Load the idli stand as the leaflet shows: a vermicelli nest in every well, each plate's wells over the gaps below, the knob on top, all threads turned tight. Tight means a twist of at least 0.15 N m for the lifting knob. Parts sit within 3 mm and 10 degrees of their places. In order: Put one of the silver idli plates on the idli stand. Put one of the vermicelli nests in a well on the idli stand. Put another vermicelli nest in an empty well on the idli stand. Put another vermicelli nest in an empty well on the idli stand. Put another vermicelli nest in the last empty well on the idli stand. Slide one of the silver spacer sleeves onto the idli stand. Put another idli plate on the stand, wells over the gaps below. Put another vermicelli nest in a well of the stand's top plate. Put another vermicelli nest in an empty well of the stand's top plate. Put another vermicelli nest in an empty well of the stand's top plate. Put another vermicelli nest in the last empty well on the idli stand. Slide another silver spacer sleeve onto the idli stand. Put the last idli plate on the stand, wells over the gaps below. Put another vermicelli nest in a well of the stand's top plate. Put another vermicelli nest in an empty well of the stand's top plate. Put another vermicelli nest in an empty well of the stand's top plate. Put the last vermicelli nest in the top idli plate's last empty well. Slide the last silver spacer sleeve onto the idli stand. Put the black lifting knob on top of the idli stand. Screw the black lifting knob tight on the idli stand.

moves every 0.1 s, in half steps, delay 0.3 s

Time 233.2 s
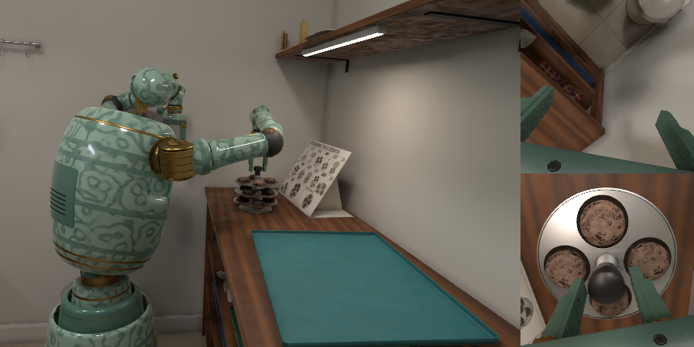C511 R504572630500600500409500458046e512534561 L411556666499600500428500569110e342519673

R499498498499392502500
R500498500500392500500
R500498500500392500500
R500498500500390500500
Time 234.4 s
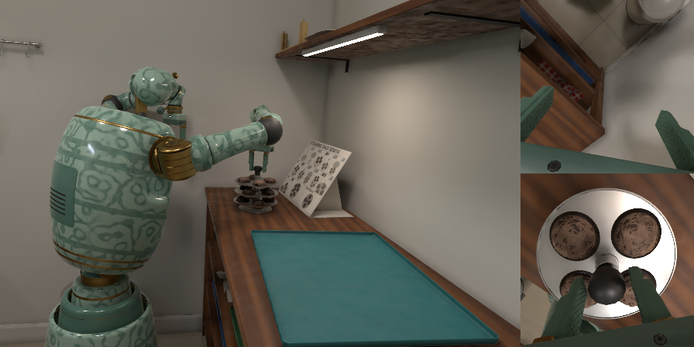C511 R505572630500600500596500471046e510525559 L411556666499600500428500569110e342519673

R501498498500392500500
R498498499500390500500
R499500498499392502500
R500498500499392502500
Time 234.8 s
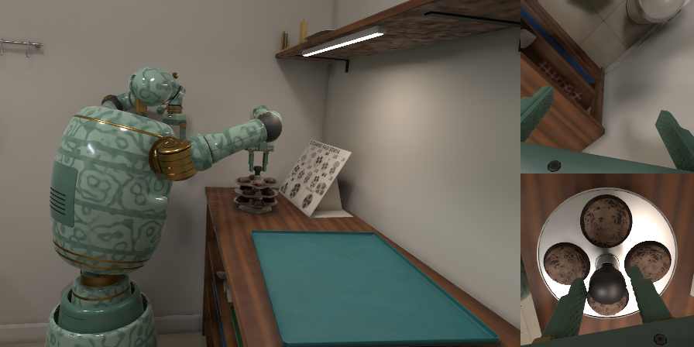C511 R505572630500600500587500549046e510522559 L411556666499600500428500569110e342519673

R501498498500390500500
R498498499500414500500
R498498499500458500500
hold
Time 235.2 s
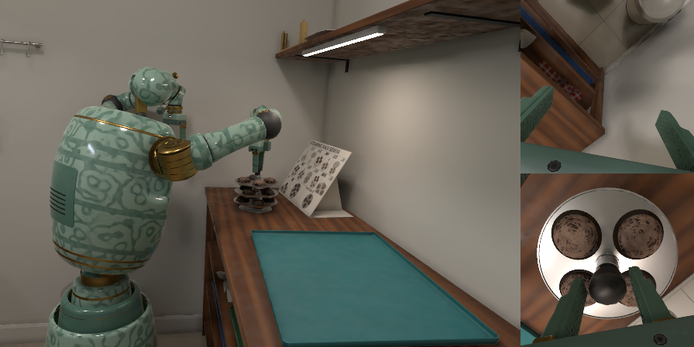C511 R505572630500600500526500597046e509520558 L411556666499600500428500569110e342519673

R501500498
hold
R501500498500500500460
R498498499500500500460
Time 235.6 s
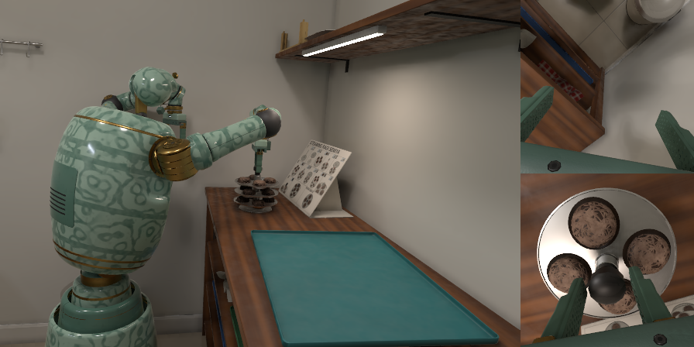C511 R504572630500600500486500599046e509519558 L411556666499600500428500569110e342519673

R498498499500500500460
R499498498500500500490
R499498498500524500490
R498498499500568500490e504512501
R498498499500598500500
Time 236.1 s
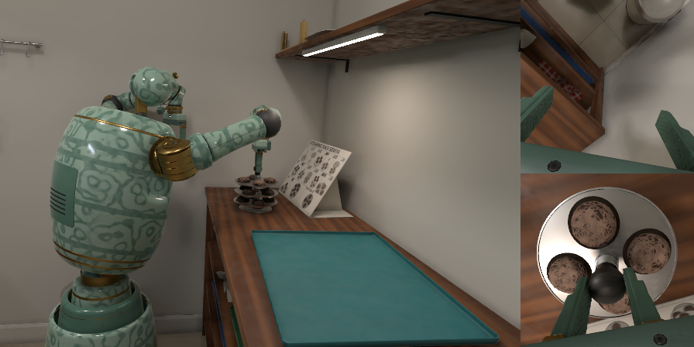C511 R505572630500600500486500599034e509519558 L411556666499600500428500569110e342519673

R498498499500608500500
R498498499501608498500
R498498499501608498500
R498498499501610498500
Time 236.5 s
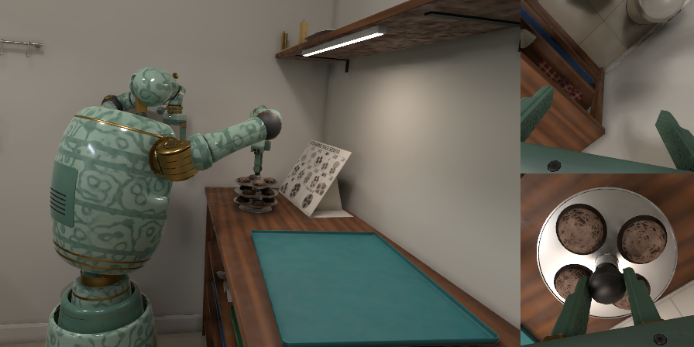C511 R505572630500600500528500596034e509521558 L411556666499600500428500569110e342519673

R498498499501610498500
R498498499501610498500
R500498500501608496500
R500498500501608496500
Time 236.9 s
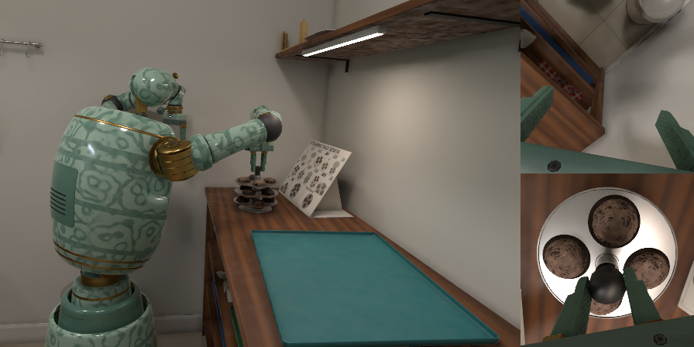C511 R504572630499600500589501546034e510523559 L411556666499600500428500569110e342519673

R500498500501608496500
R500498500501608496500
R500498500499610498500
R500498500499608498500e502520507
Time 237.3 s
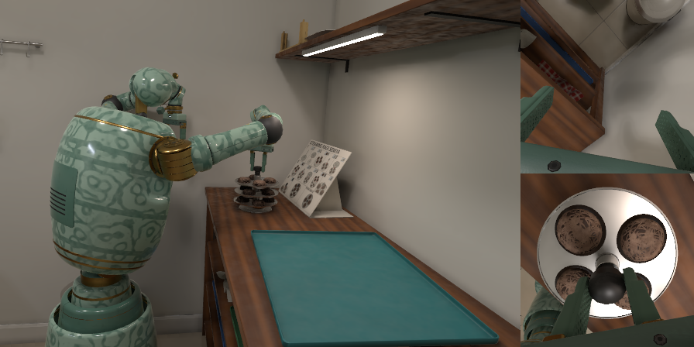C511 R504572630499600500595501468034e510525559 L411556666499600500428500569110e342519673

R500498500499610498500
R498498499499610498500
R498498499499608498500
R498498499499608498500
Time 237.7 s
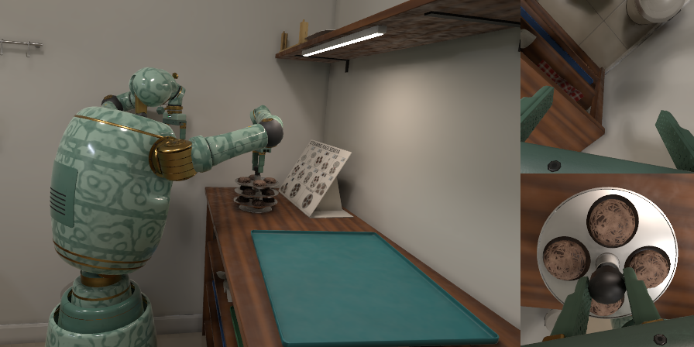C511 R504572630499600500543501410034e511528559 L411556666500600500428500569110e342519673

R499498498500610500500
R499498498500610500500
R499498498500608500500
R498498499501608498500
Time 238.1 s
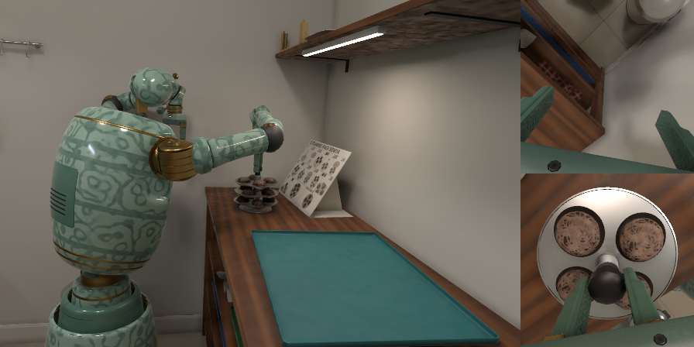C511 R505572630500600500465500406034e512531560 L411556666500600500428500569110e342519673

R498498499501610498500
R496498499501610498500
R497498497501610498500
R497500497501586498500
